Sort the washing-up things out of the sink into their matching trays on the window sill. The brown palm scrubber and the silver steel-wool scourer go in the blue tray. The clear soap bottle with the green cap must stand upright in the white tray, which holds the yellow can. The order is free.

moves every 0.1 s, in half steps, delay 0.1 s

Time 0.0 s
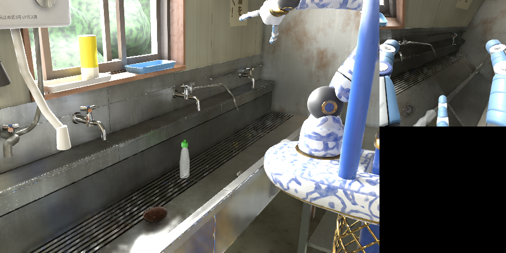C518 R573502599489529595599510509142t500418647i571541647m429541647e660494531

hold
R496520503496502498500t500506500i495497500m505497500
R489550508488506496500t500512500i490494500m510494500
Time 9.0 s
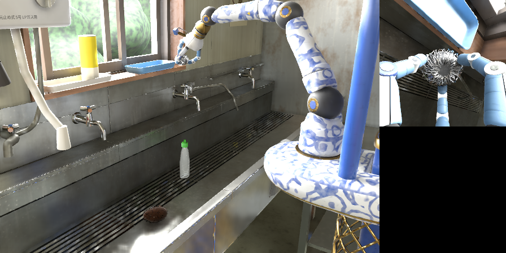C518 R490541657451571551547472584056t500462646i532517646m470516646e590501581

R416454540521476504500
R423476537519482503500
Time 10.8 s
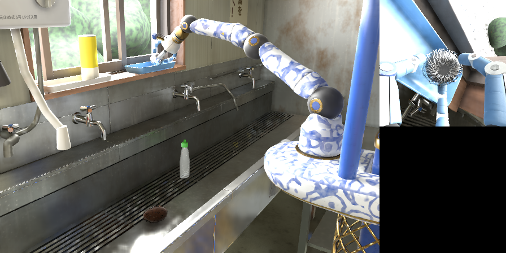C518 R466547671442563552534461585061t500460646i534518646m468517646e567526591

Rt500494500i505503500m493504500
Rt500496500i505504500m494505500
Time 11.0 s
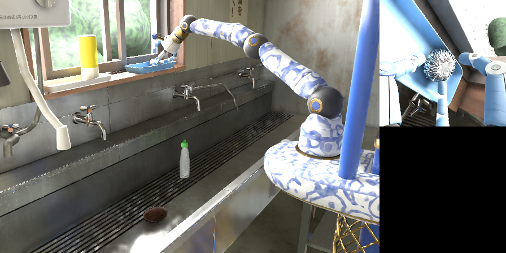C518 R466547670442563552534461585064t500458646i535519646m466518646e567526591

Rm495504500
hold
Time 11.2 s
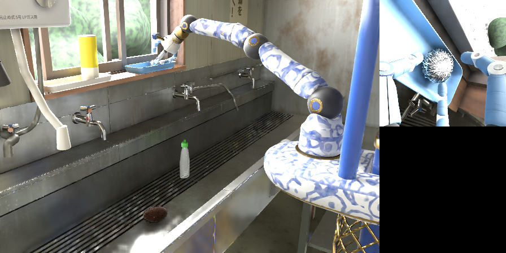C518 R466547670442563552534461585072t500456646i538521646m462521646e567526591

hold
hold
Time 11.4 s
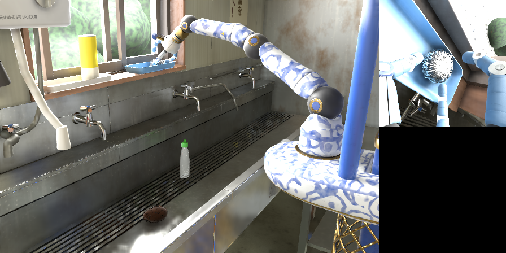C518 R466547670442563552534461585073t500456646i539522646m462522646e567526591

R511480492
R523462481499502502500
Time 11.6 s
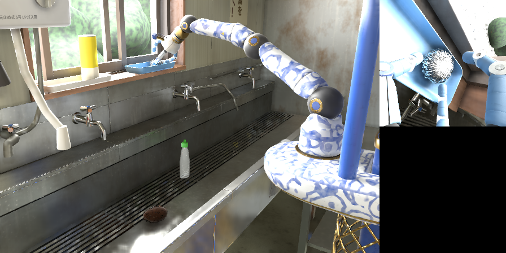C518 R467546670442563552534461585073t500456646i539522646m462522646e568525591

R537450463495504504500e551424479
R542454445490508506500t500497500i502502500m497502500e558416467
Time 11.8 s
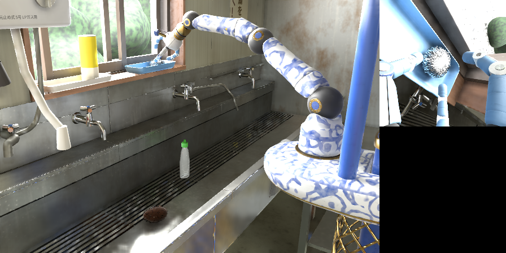C518 R470540666442562552536462585073t500456646i539522646m462522646e574516589

R536484435484516510500t500491500i507505500m493505500
R526516432477522513500t500487500i511507500m489507500
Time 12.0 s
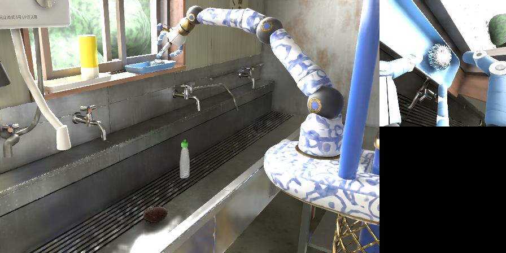C518 R475538659442563552542468585079t500452646i541524646m459524646e580508584

R517536432475522514500
R516542434475522514500m494503500
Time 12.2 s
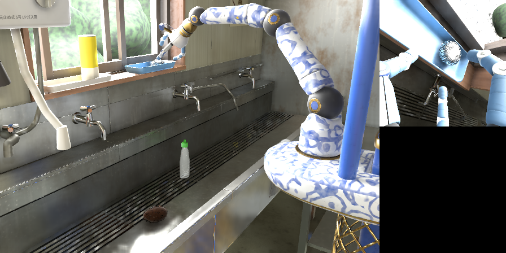C518 R477543649443564551553482583097t500443646i549528646m451528646e583502580

R516542434475524514500
R516542434475524514500
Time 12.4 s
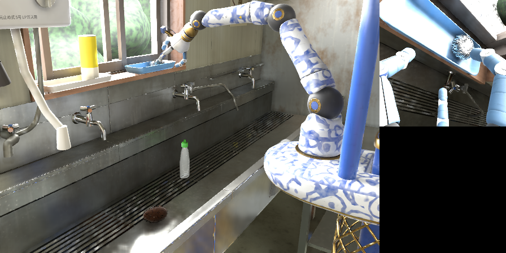C518 R478546644444565550559490580099t500442646i550529646m450529646e585498575

R515542436475524514500
R515542436475524514500
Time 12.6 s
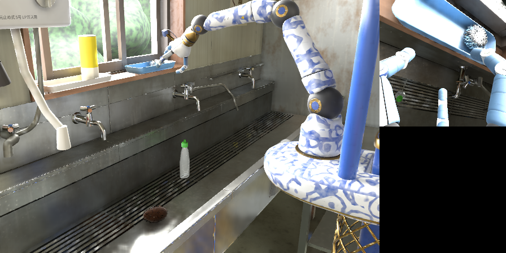C518 R479551637444567549566501575100t500442646i550529646m450529646e587495570

R513544435475524514500
R513544435475526514500
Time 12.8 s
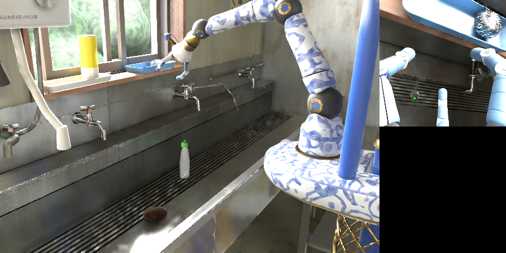C518 R481556629445568548573511568100t500442646i550529646m450529646e587493566

R513544435474526511500
R511544436474524511500
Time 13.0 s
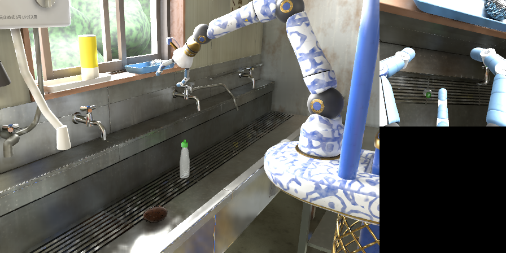C518 R482561622446570547578521559100t500442646i550529646m450529646e587492562

R509548435476524512500
R509550435476524512500
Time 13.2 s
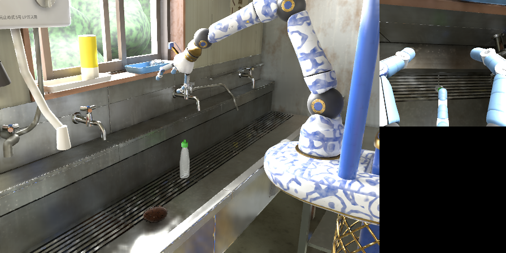C518 R483566615446571545582530549100t500442646i550529646m450529646e587491558

R507550434474524511500
R507550434474526511500
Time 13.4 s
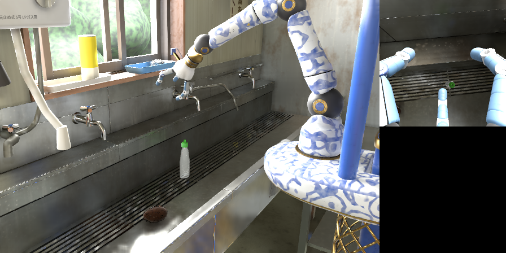C518 R484573606447573543584540535100t500442646i550529646m450529646e586490555

R505552433474526511500
R505552433474524511500
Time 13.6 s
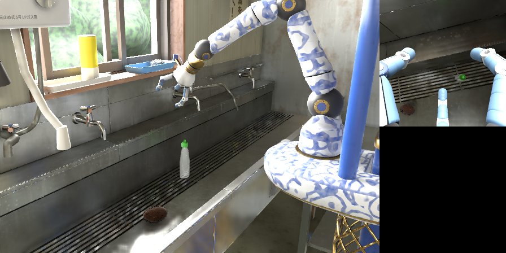C518 R484578600448575541585545526100t500442646i550529646m450529646e585490552

R504554435475524510500e479502467
R503556434475526510500
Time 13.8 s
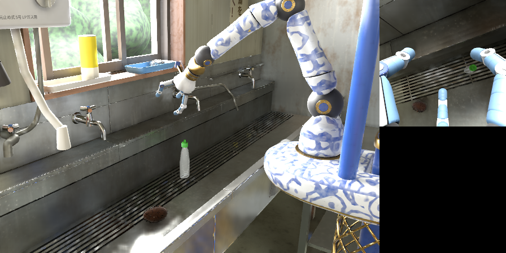C518 R485584593448576539585551514100t500442646i550529646m450529646e582490548

R503556434475526510500
R504556435475526510500
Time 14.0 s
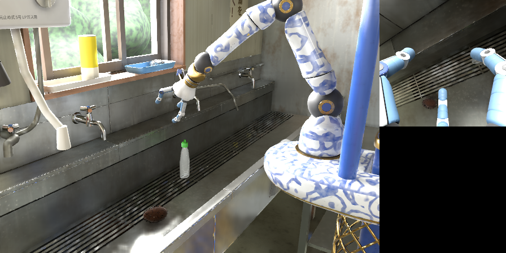C518 R485590585449578537584555500100t500442646i550529646m450529646e579491545

R503558434473526509500
R499558432473524509500
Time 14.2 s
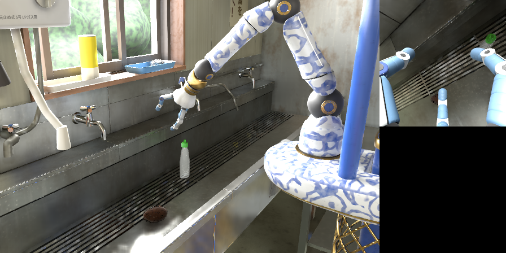C518 R485596578450580534581557487100t500442646i550529646m450529646e576493541

R498558434474524507500
R500558435474526507500
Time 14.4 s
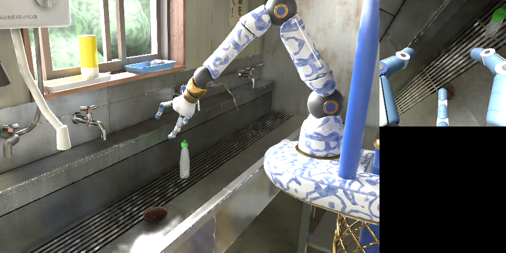C518 R485603570450581530578557474100t500442646i550529646m450529646e572495537

R500560435474526507500
R499560432474526507500
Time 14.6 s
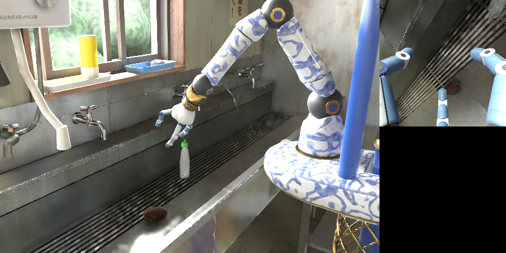C518 R485610563451583527573556460100t500442646i550529646m450529646e569497531

R498560434475526505500
R498562434475526505500
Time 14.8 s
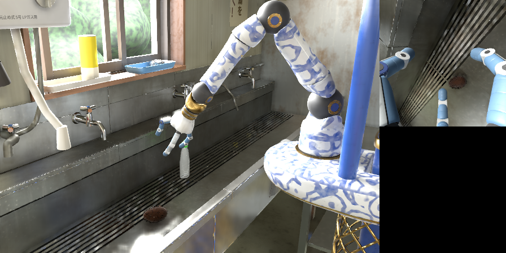C518 R485616556452584524567553448100t500442646i550529646m450529646e565501525

R498562434475526505500
R498560434475526505500
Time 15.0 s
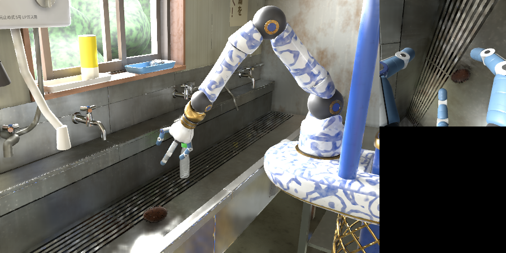C518 R484624548452585521560549437100t500442646i550529646m450529646e561505520

R497560436473526504500
R497560436474524502500
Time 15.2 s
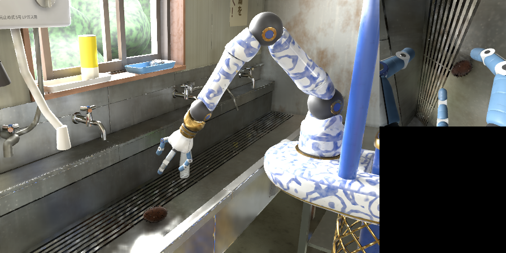C518 R484630541453587517552543426100t500442646i550529646m450529646e558509516

R498560434474524502500
R499558436477526502500e478542464
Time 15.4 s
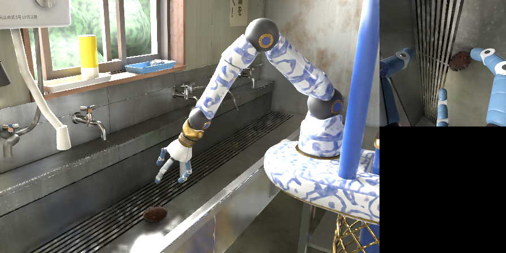C518 R484637533454588513544536418100t500442646i550529646m450529646e555513513

R499550445479522501500e483538467
R500538457484516501500
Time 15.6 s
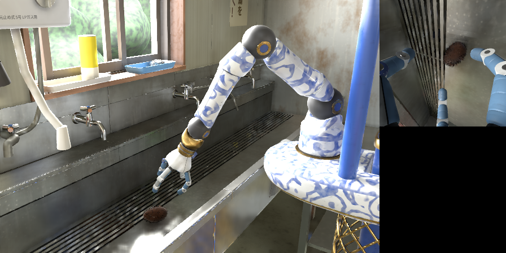C518 R483643527455588511536529412100t500442646i550529646m450529646e553518509

R500522478490510502500
R499506493
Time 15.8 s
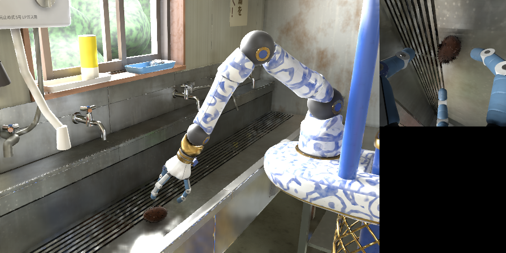C518 R484646524455589509532526409100t500442646i550529646m450529646e552520507

hold
hold
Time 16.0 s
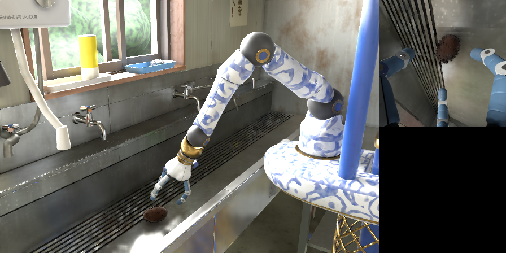C518 R483646524454589509532526409100t500442646i550529646m450529646e552520507

R488524501501498498500
R475550501
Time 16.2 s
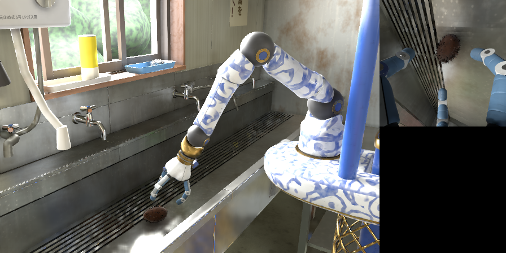C518 R482648524455589509533526409100t500442646i550529646m450529646e551522507

R468566501500496500500
R468566501500496500500t500505500i497498500m503498500
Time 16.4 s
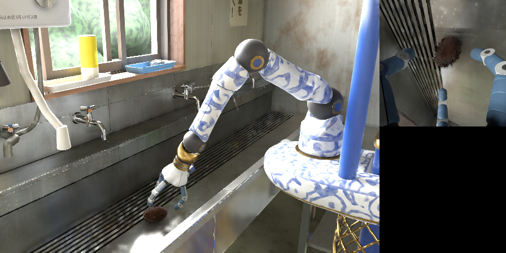C518 R479655524455589508534526409100t500442646i550529646m450529646e547529507

R474556502t500506500i495497500m505497500
R480540503500498500500t500501500i499499500m501499500
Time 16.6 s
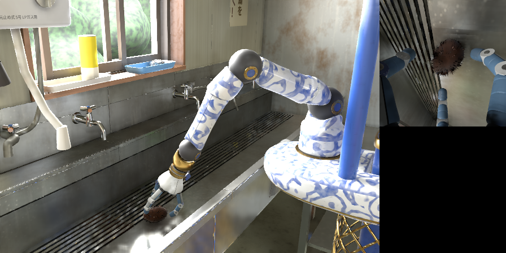C518 R476662524456589508535526410094t500446646i548528646m452528646e544535508

R491520500t500503500i495497500m505497500
R497506501t500499500i498499500m502499500
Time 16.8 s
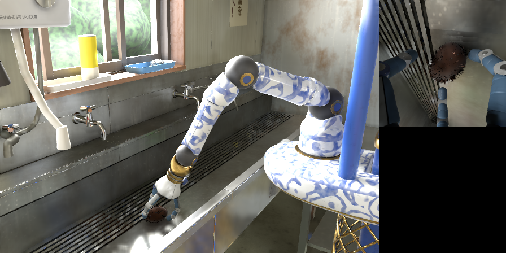C518 R475664524455589508535526410092t500446646i546527646m453527646e542538508

Ri497498500m503498500
Rt500501500i500500501m500500501
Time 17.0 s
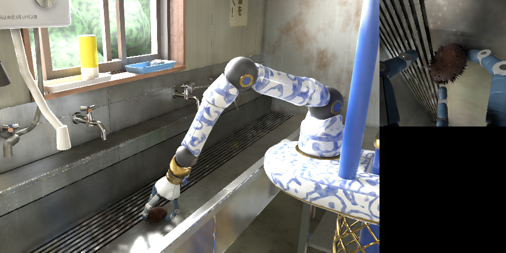C518 R475664524455589508535526410089t500446646i545526646m455526646e542538508

hold
hold
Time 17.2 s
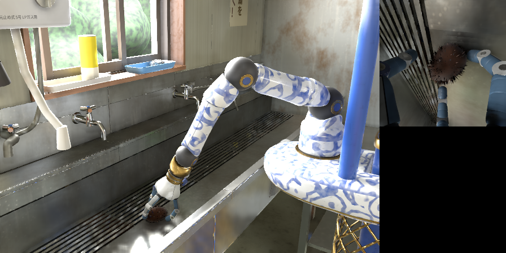C518 R475664524455589508535526410088t500448646i545526647m455526647e542538508

R500502500t500503501i498499500m502499500
R500504500t500505500i496498499m504498499
R500504500t500505500
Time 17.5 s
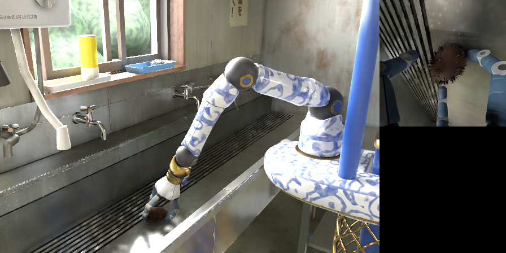C518 R475665524455589508535526410086t500449647i544526647m456525647e542538508

R500504500t500505500i496497500m504498500
R500504500t500505500i496497500m504498500
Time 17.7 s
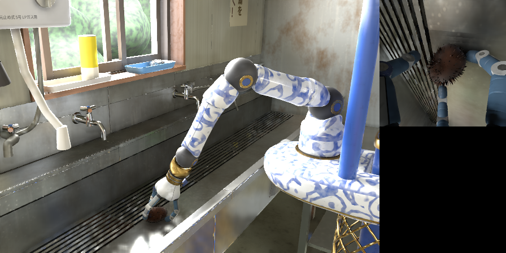C518 R475665524455589508535526410081t500453647i542525646m458524646e542539508

R500504500t500505500i496497500m500500501
Rt500505500i496498500m499501500
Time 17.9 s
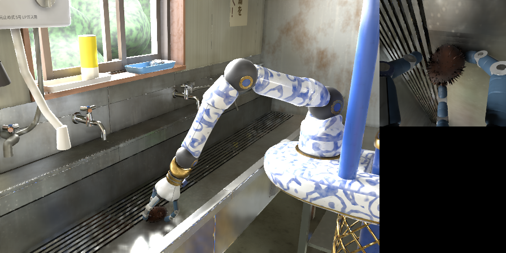C518 R475666524455589508535526410076t500456647i540523647m459524647e542539508

Rt500505500i496498500
Rt500505500i496498500
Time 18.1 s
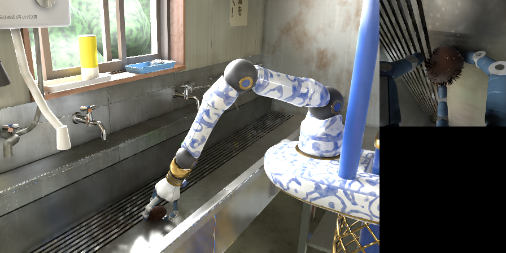C518 R475666524455589508535526410073t500459647i538522647m458524647e542539508

Rt500502500i500501500
Rt500504499i494496499m507496499
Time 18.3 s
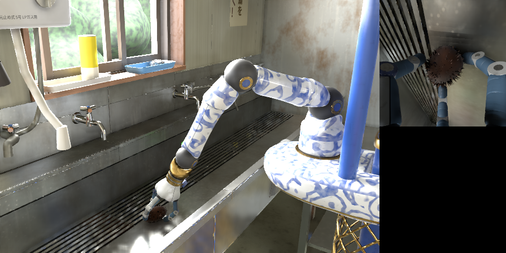C518 R475666524455589508535526410072t500461647i537522647m457525647e542539508

R500498500t500509498i488492497m513492498
R503484499t500512497i483489496m517490497
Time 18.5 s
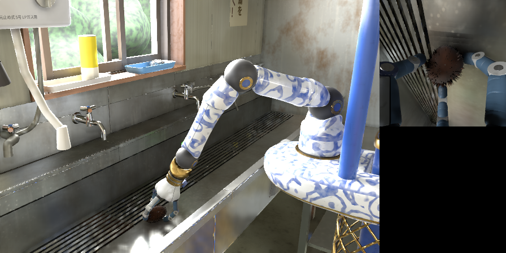C518 R475666524455589508535526410069t500461647i536521646m459524646e542539508

R504468500t500512497
R507452499i485491496m515492497
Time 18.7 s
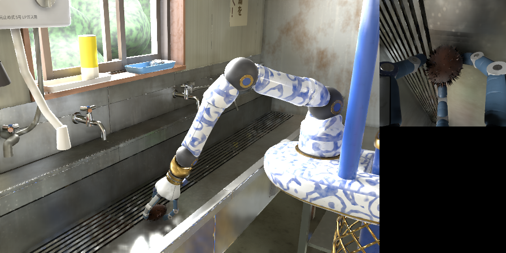C518 R475663524455589508535526410067t500462646i535520646m460523646e543536508

R510440498
R512432499i487492496
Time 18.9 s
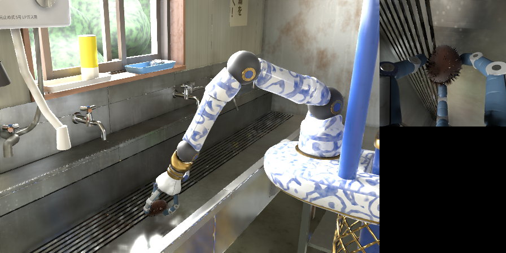C518 R476656524455589508535526410065t500463646i534519646m461522646e545530510

R512436499
R507462499
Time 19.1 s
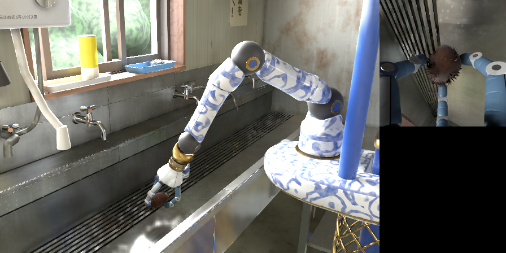C518 R477649524455589508535526410064t500463646i534519646m461522646e548524512

hold
R500500500
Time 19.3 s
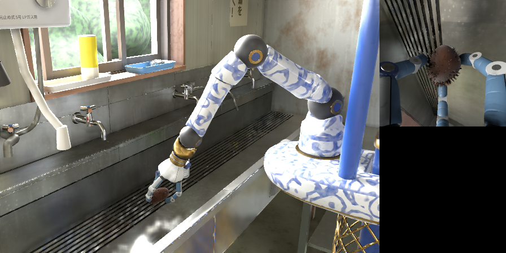C518 R477647524455589508535526410063t500464646i533518646m461523646e549522513

hold
R500496504
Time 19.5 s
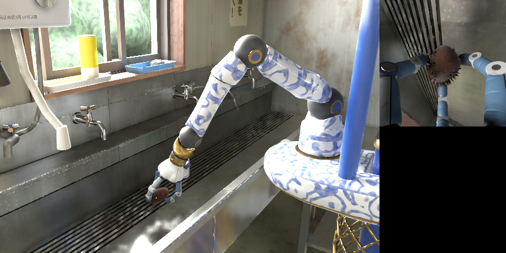C518 R477647524455589508535526410063t500464646i533518645m462522646e549522513

R498476521504498502500
R496452543508494502500
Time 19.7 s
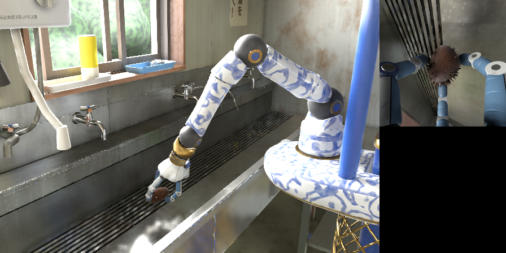C518 R477645526455589509536527411062t500464646i533517645m462522646e549521514

R497434559512490504500m513491497
R496426570512490504500
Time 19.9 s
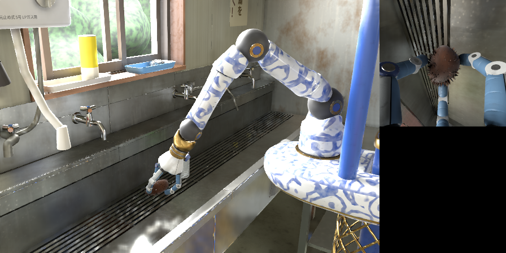C518 R477638532453588511539531413062t500465646i532517645m462522646e552516518

R495422571514490503500i489496498
R494420573514490503500
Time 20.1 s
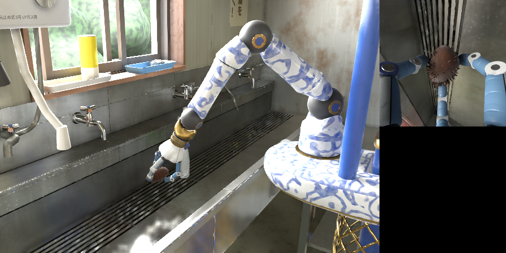C518 R476627542451586514542537417061t500465646i531517645m462521646e555510524

R493420571514490503500
R495420571514490503500
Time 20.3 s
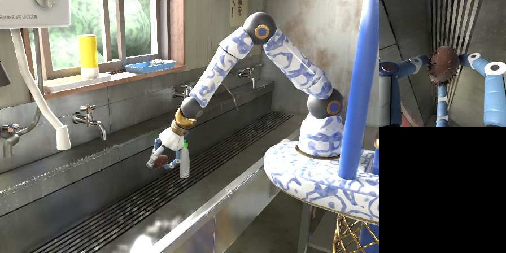C518 R475621548450585516544541420061t500465646i531518646m462521646e559505532

R494422573514492503500
R494422573513492502500
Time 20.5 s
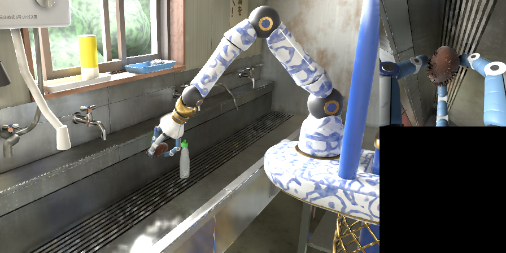C518 R475612556448584519546546424060t500465646i531518646m462521646e564501539

R495422571513490502500
R494420573514492503500i491494498
